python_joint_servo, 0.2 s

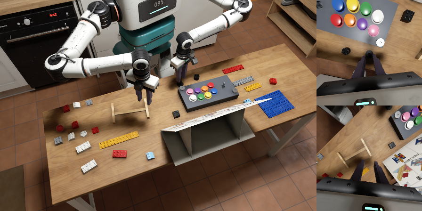R joints 83 60 -81 122 -91 95 -56, 381 -243 161, 0 1 -100, 88 47 0, 37. L joints 84 19 -105 119 -103 79 -70, 305 33 55, 0 1 -100, 14 -99 0, 28. Torso joints 388. Base. Camera 928 -543 1046, -46 31 -83, 57 82 -1
right.servo_j([1.451, 1.041, -1.405, 2.130, -1.588, 1.650, -0.978])
right.gripper.move(0.037)
left.servo_j([1.474, 0.328, -1.828, 2.078, -1.798, 1.372, -1.218])
left.gripper.move(0.028)
torso.move(0.388)
base.move(0.000, 0.000, 0.000)

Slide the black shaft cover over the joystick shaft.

right.servo_j([1.435, 1.061, -1.413, 2.130, -1.605, 1.641, -0.997])
left.servo_j([1.472, 0.336, -1.827, 2.079, -1.798, 1.366, -1.225])
